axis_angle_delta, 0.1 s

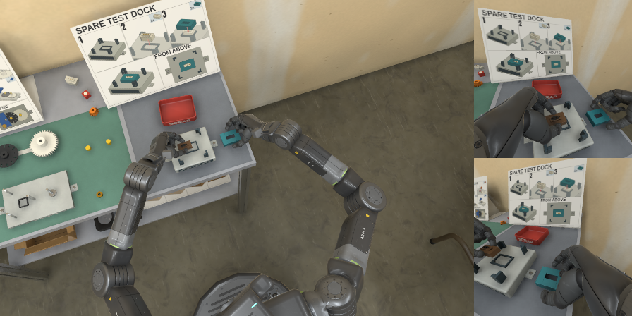R 631 -187 27, 4 66 -75, 100 -5 1, 34, tips 15 13 124, 15 81 125, 6 44 74, -10 40 66, -22 39 59. L 640 -23 81, -3 -66 -75, -100 5 0, 9, tips 15 -30 124, 15 -64 125, 6 -45 63, -10 -43 56, -22 -42 51. Base. Camera 133 8 1304, 31 -13 -94, -39 -92 0

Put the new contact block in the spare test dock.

right position: 0.1 0.4 3.5; rotation: 0.04 0.06 -1.00 1.0; gripper: 3.2; thumb: 0.0 0.3 0.0; index: -0.1 -0.3 0.0; middle: 0.0 0.0 -0.1; ring: 0.0 0.0 0.0; little: 0.1 0.0 0.0
left position: -1.5 4.5 2.9; rotation: -0.23 0.00 0.97 4.6; gripper: 0.0; thumb: 0.2 -1.9 -0.6; index: 0.3 1.8 -0.6; middle: 0.0 0.0 0.0; ring: 0.0 0.0 0.0; little: 0.1 0.1 0.0
base: 0.0 0.0 0.0
